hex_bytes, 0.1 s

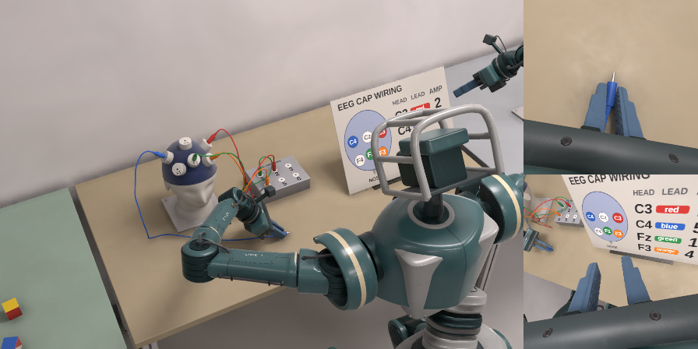R 519 991 1472, -64 71 27, 59 24 77, 27. L 7 1340 1281, 62 77 15, 23 1 -97, 12. Base. Camera 2116, -2 66 75, 100 3 0

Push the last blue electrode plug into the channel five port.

800800800800800800C0F800800800800800800FFA800800800
